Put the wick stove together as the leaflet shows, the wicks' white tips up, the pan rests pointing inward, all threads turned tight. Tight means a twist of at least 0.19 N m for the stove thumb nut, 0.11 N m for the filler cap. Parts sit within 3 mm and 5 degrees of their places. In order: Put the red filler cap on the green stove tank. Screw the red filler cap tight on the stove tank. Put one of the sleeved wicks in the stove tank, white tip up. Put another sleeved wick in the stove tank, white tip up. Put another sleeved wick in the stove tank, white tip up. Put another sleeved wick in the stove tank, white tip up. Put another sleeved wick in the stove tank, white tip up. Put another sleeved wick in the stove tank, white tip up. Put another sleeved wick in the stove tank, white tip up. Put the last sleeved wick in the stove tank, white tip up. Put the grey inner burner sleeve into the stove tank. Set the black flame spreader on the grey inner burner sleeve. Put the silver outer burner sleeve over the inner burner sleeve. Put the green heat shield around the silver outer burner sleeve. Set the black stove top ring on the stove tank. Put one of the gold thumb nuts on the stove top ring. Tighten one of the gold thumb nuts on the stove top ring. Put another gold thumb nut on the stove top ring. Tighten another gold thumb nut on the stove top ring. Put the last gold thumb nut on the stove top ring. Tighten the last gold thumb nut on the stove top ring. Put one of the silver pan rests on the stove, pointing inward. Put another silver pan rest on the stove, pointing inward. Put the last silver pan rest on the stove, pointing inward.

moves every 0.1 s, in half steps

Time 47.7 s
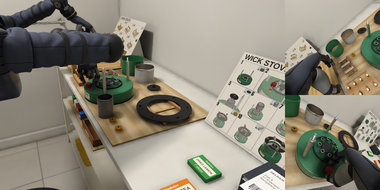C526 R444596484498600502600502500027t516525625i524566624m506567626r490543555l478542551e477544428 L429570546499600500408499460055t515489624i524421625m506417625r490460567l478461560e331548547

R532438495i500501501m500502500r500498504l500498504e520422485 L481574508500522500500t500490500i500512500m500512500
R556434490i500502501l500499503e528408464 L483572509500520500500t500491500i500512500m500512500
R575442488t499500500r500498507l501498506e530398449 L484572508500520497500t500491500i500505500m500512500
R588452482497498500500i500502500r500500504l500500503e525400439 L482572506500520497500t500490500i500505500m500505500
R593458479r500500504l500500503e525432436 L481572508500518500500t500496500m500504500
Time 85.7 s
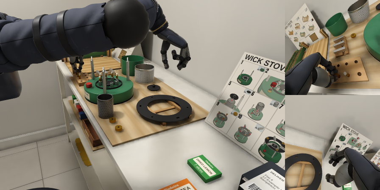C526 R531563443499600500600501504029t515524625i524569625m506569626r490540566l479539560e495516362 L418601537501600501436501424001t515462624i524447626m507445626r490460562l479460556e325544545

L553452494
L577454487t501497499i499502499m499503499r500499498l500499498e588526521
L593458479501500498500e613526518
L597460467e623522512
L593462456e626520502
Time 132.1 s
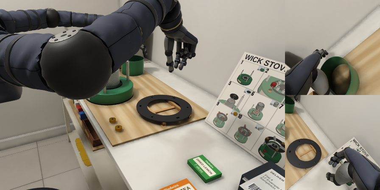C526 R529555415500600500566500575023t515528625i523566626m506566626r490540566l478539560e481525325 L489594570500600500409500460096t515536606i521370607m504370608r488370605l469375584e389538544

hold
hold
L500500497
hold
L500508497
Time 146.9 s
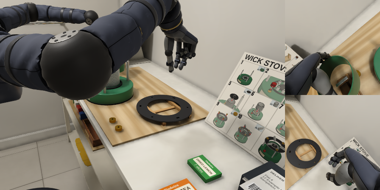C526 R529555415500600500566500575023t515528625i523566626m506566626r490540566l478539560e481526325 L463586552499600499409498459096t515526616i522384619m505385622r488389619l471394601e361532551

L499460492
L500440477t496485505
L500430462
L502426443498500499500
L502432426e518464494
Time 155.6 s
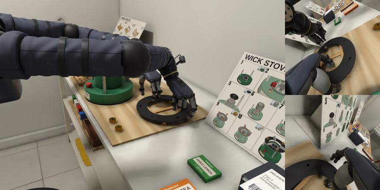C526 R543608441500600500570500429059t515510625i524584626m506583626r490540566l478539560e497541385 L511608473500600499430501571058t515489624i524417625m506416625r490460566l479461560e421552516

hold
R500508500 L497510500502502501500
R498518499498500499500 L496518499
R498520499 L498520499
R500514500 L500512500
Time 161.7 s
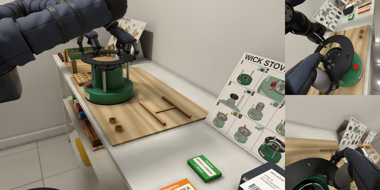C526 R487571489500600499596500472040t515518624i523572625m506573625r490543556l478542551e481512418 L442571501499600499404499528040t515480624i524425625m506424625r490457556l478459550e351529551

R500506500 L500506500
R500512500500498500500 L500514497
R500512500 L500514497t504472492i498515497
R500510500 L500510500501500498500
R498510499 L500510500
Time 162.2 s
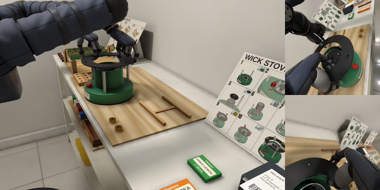C526 R487574489500600499596500473040t515518624i523573625m506573625r490543556l478542551e481514419 L442574501500600499404500528041t516480624i524425625m506424625r490457556l478459550e351530551

R498508499 L498508499
hold
L500500500500498500500
hold
hold
R500504497 L498504499
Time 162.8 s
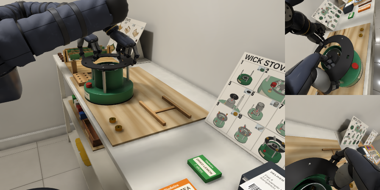C526 R487575489500600499596499473040t515518624i523573625m506573625r490543556l478542551e481514419 L442575501500600499404500528041t516480624i524425625m506424625r490457556l478459550e351531551

R500510497 L498510499
R500514500 L500514500
R500512500 L500512500
hold
hold
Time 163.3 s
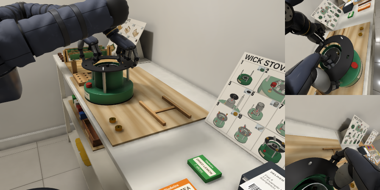C526 R487578489500600499596499473040t515518624i523573625m506573625r490543556l478542551e482516419 L442578501500600499404500528041t515480624i524425625m506424625r490457556l478459550e351532551

hold
Rt501518496i499492498m500491497 L500502500t502479495i499511498m500510498
Rt500506499i500497499m500497499 Lt501493499i500504500m500504500
R500498500t500499500i500501500m500501500 Lt500501500i500499500m500499500
Rt500498500i500502500m500502500 L500500500t500502500i500498500m500498500
R500496500t500497500i500503500m500503500 Lt500503500i500497500m500497500
R500490500t500497500i500504500m500504500 L500498500t500504500i500496500m500496500
R502476497t500494500i500507500m500507500r500498504l500498504 L500496500t500507500i500495500m500495500r500502504l501502502
R509464489t500496500r500499504l500499503 L500490500t500505500i500497500m500497500l500502505
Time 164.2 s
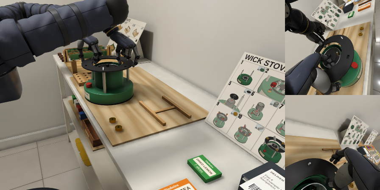C526 R487576489500600499596500473049t515514624i524577625m506578626r490543556l478542551e482515418 L442578501500600499404500527050t515485624i524420625m507420625r490457556l478459551e351532551

R527458465500498500500t500498500r500498507l501498505e515472458 L502476501r500502507l500501504
R547460443500496500500l501500503e528470433 L508466509r500500504l500500506
R561464429502496501500t500501500r500500503l500500503e533476416 L527468537500502500500r500500504
R569472422502496501500r500500502l500500502e532484411 L543478562501504498500
R569476422500494500500r500500502e527490407 L543488562r500500502
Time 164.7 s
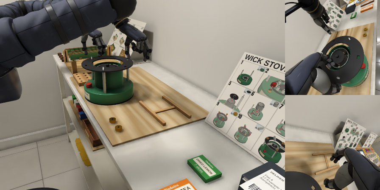C526 R500565473500600500597500476056t515511624i524582625m506582626r490541564l478540557e489508400 L447571509500600500404500529056t515489624i524418625m507418625r490459564l478460559e352530551

R568478423500494500500l500500501e522492408 L533496549t500499500l501500501
R567480421500494500500r500500501l500500501 L517498526r500501501
R569480419500494500500r500500501 Lr500501501
R569482419500496500500 L498500499
R569482419501496498500e501502417
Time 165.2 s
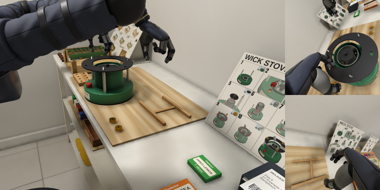C526 R519560452500600500598500481056t515511624i524582625m506582626r490540566l478540559e493508375 L452570516500600500404501529056t515489624i524418625m507418625r490460566l479461560e354530551

R569484422500494500500l501499501e496502418
R567484421500494500500
R567486421500496500500 L500500500502502501500
R566486425501496498500
R553490440501496498500 L500500500500500500500
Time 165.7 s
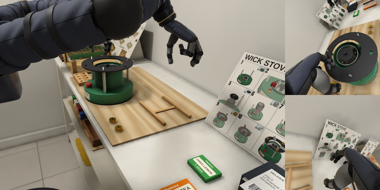C526 R538555430500600501599500486056t515511624i524582625m506582626r490540566l479539560e492511355 L452570516500600500405500530056t515489624i524418625m507418625r490460566l479461560e355530551

R536494457e492502471
R518496481500498500500
R504496495
hold
hold
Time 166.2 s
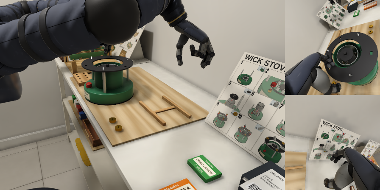C526 R543554425500600501599500488056t515511624i524582625m506582626r490540566l479539560e491512350 L452570516500600500404500530056t515489624i524418625m507418625r490460566l479461560e355530551

L512490517t500496500i500504500m500504500
L526486538500502500500t500495500i500505500m500505500e516494500
L541504558t500495500i500505500m500505500e526500500
L551530571500502500500i500502500m500502500e534510499
L548558568500502500500t500489498i499506499m500506498r500500498l500500498e534522499
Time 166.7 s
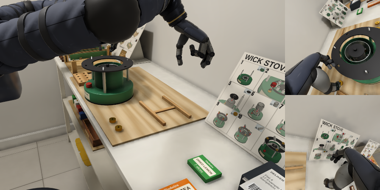C526 R543555424500600501599500488056t515511624i524582625m506582626r490540566l479539560e491512350 L460572527500600500405500531045t515483624i524423625m507423625r490460566l479461560e360530551

L538578558500502500500t500497500i499502500m500502500r500499500l500501500e531534499
L528592542t500501500i500499500m500500501r500500501e524536499
L519598530501502498500m500498501l500500501e522538497
L512602520i500499500e515540497
L509598512
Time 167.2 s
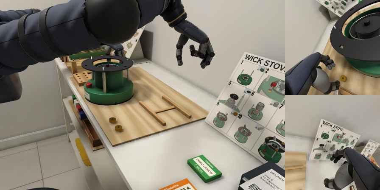C526 R543555425500600501599500488056t515511624i524582625m506582626r490540566l479539560e491512351 L467596539500600499406500533042t515481624i524424625m507424626r490460566l479461560e367540550

L503580505
L502556501
L500528500
hold
hold
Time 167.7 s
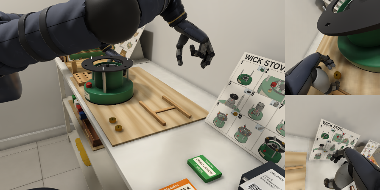C526 R543555425500600501599500488056t515511624i524582625m506582626r490540566l479539560e491512351 L468609539500600500405500533042t515482624i523424625m507424625r490460566l479461560e368546550

hold
R500500500
L500506500t500495500i500505500m500505500
L497518500
L498522499i500505500m500505500
L500516500t500497500i500505500m500505500
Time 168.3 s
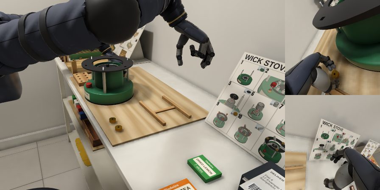C526 R543555425500600501599500488056t515511624i524582625m506582626r490540566l479539560e491512351 L468613539500600500405500533033t515477624i523429625m507429625r490460566l479461560e368548549

L500510500t500497500i500505500m500505500
Lt500497500i500505500m500505500
Lt500497500i500505500m500506500
Lt499497500i500505500m500506500
Lt499496500i500505500m500506500
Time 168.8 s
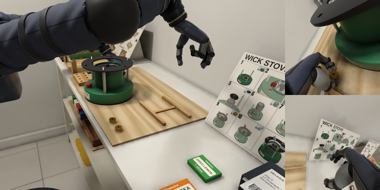C526 R543555425500600501599500488056t515511624i524582625m506582626r490540566l479539560e491512351 L468614539500600500405500533021t515473624i524437626m507438626r490460566l479461560e369548549

Lt500499500i500501500m500501499
Lt501494498i500502499m500502498r500500499l500500499
Lt502488497i499504498m499505497r500500497l501500497
Lt502486496i499506497m499506497
Li499507498r500500497l501499497
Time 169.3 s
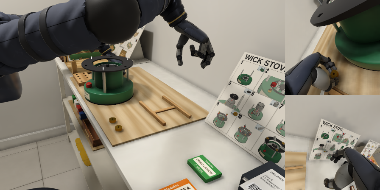C526 R543555425500600501599500488056t515511624i524582625m506582626r490540566l479539560e491512351 L468614539500600500405500533018t516471624i524438625m506439625r490460563l479461557e369548549

Lt501487497m500506498r500500497
Li499508498r500500497l500500498
L500486500r500500497l500500498
L500464500
L502438497500496500500r500499497l500499498e496466505
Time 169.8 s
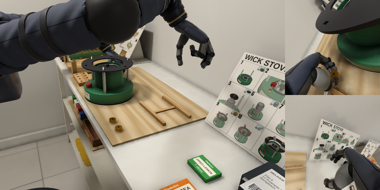C526 R543555425500600501599500488056t515511624i524582625m506582626r490540566l479539560e491512351 L468609539500600500405500532017t516471624i524438625m506440625r490460559l479460554e368547550

L503416492502492501500
L507402488502486501500
L510400480500478500500t500492498i499505499m500504499r500499498l500499498
L515404471500468500500t500491498
L521410460500458500500t500489497i498507498m500505498r499499499e522446494
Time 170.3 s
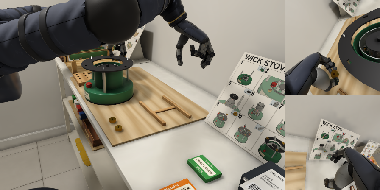C526 R543555425500600501599500488056t515511624i524582625m506582626r490540566l479539560e491512351 L471583534500600501401500511018t515471624i524438626m506439625r490458556l478458551e368535550

L525422451500450500500t501488497r499498499
L528436448499442502500t501487496m500506497
L529454447497440500500m500506498
L530470445498440499500
L530482445500438500500
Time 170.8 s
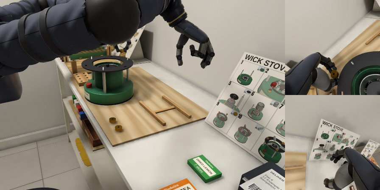C526 R543555425500600501599500488056t515511624i524582625m506582626r490540566l479539560e491512351 L479569520500600500409500458018t515471624i523438625m506439625r490457556l478458551e381523546

L530490445500438500500e585468457
L530496449500444500500e580472453
L525500456500452500500
L515504471500466500500
L506504489500484500500
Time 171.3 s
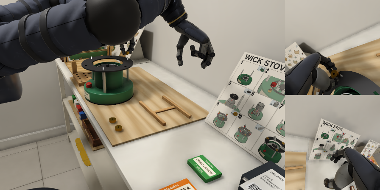C526 R544555424500600501599500488056t515511624i524582625m506582626r490540566l479539560e491512351 L485569509500600500435500424018t515471624i523438625m506439625r490457556l478458551e400518535

hold
hold
L498498499
L501500496
L503504492
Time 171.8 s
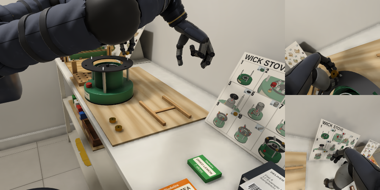C526 R543555425500600501599500488056t515511624i524582625m506582626r490540566l479539560e491512351 L485569508500600500436500424018t515471624i523438625m506439625r490457556l478458551e401518535

L505506491
L503506492
L502504494
L501504496501500498500
L501504496
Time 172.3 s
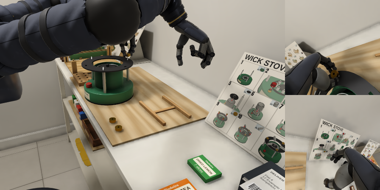C526 R543555425500600501599500488056t515511624i524582625m506582626r490540566l479539560e491512351 L486571507501600500436501424018t515471624i523438625m506439625r490457556l478458551e403519534

L500510497
L498512499
L500514500
L500510500
hold
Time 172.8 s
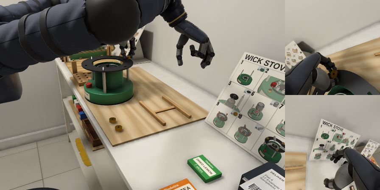C526 R543555425500600501599500488056t515511624i524582625m506582626r490540566l479539560e491512351 L486574507501600500436501423018t515471624i523438625m506439625r490457556l478458551e403520534

hold
L500502500500544500500
L500502500499588502500e441512543
L498500499499602502500
L498502499500600500500e447514532
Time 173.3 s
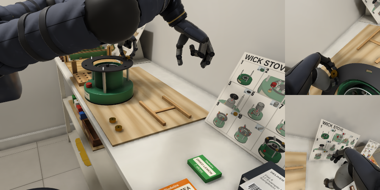C526 R543555425500600501599500488056t515511624i524582625m506582626r490540566l479539560e491512351 L486574506500600500403500474017t516471624i523437625m506439625r490457556l478458551e394522540

L498502499498594499500t501488497i499509497
L498500499498586499500
L498500499498582499500
L498502499500582500500e512526497
L500502500500584500500
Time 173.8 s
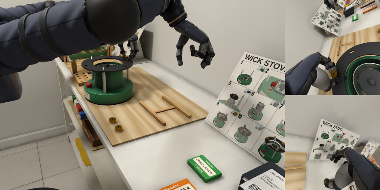C526 R543555425500600501599500488056t515511624i524582625m506582626r490540566l479539560e491512350 L486574506500600500411500545017t516471624i524438625m506440625r490457556l478458551e390529543

L500500500500590500500e544532479
L500500500499596502500
L500502500500600500500
Re500502500 L498502499500602500500e586502435
L497502500500604500500
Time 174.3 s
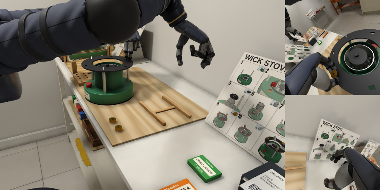C526 R543555425500600501599500488056t515511624i524582625m506582626r490540566l479539560e491512350 L486574506500600499490501600017t516471624i524438625m506440625r490457556l478458551e408535532

L499502502502602501500
L499500502502574501500
L499500502503532500500
L499500502503508500500
Lt499489497i499507498m500503498
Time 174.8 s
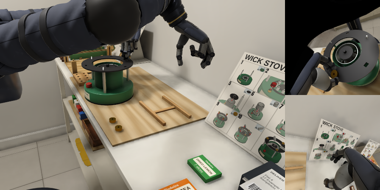C526 R543555425500600501599500488056t515511624i524582625m506582626r490540566l479539560e491512351 L486574506500600499533501594017t516471624i524438625m506440625r490457556l478458551e422533516

Lt499492498i499505498m500502499
Lt500496499i499503499m500502499
L499500502500496500500t501500500i499500500m500501500
L499502502500470500500t501502500i500499500m500499500
L500502503500432500500t500503500i500497500m500497500e437510577
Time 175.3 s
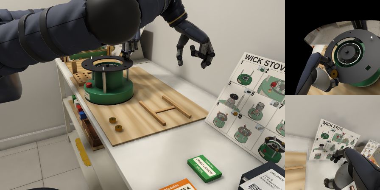C526 R544555424500600501599500488056t515511624i524582625m506582626r490540566l479539560e491512351 L487574506500600500517500598021t516474624i524436625m506439625r490457556l478458551e420534520

L498500503500406500500t500503500i500496500m500496500
L496496502500398500500
L497496500500396497500t501500500m500498500e404492574
L498498499500396497500t500499500
L500498497497404498500t500499500e429456538
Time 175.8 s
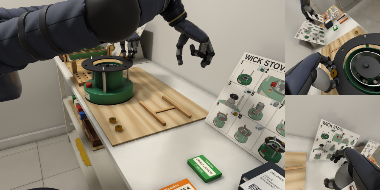C526 R543555425500600501599500488056t515511624i524582625m506582626r490540566l479539560e491511351 L486574506499600501430499571027t516475624i524433625m506434625r490457556l478458551e396533540

L500498497497414498500i500499500m500497500r500501502l500501501e450428519
L498498499500420497500t499500500r500502506l501502505e466406501
L498498499500424497500i500499500r500501504l500501504
L498498499498426499500m500499500r500503504l500501503e498430480
L498500499499426502500r500502504l501502503
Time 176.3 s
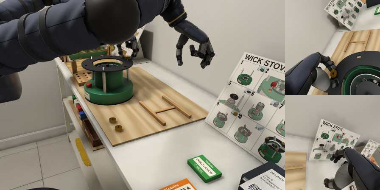C526 R543555425500600501599500488056t515511624i524582625m506582626r490540566l479539560e491512351 L486574506500600500400500506028t516475624i524432625m506431625r490460562l478460555e389512540

L501500498500422500500e523462474
L501498498500416500500l501501502
L501498498500410500500r500499502l500500501
L501500498500402500500l500499501e562472444
L501500498500396500500
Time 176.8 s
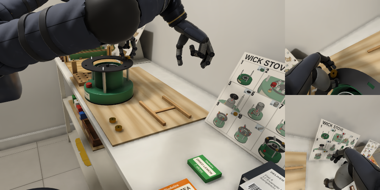C526 R543555425500600501599500488056t515511624i524582625m506582626r490540566l479539560e491512351 L486574506501600500430501429029t516475624i524432625m506431625r490460565l479461558e399503530

L501498498500394500500l500499501e573488430
L501500498500394503500
L498500499500394503500e571514429
L500502497499394502500
L500502497499394502500
